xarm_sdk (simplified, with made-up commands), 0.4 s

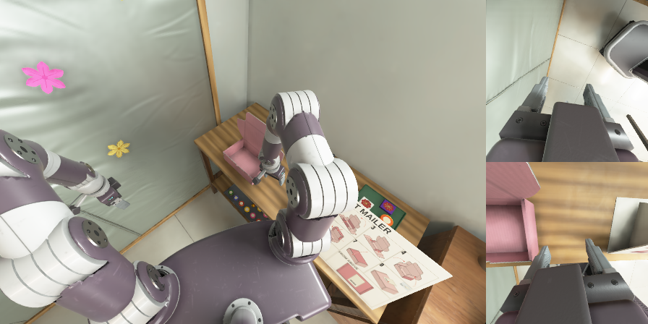R 341 -298 896, 1 -25 -97, -83 -54 13, 70. L 430 332 972, 13 4 -99, -86 -50 -13, 70. Base. Head -20 56. Camera 9 -24 1633, 52 -19 -83, -34 -94 0
right.set_servo_cartesian([341.2, -297.8, 896.3, 172.4, -12.4, -55.4])
right.set_gripper_position(633)
left.set_servo_cartesian([429.7, 332.0, 971.6, -172.5, -1.5, -59.9])
left.set_gripper_position(636)
base.move(0.0, 0.0, 0.0)
head.move(-20.0, 56.0)

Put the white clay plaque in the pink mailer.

right.set_servo_cartesian([312.8, -387.7, 899.8, 168.2, -11.6, -60.4])
left.set_servo_cartesian([430.5, 331.9, 971.3, -172.5, -1.4, -59.9])
head.move(-19.9, 56.0)
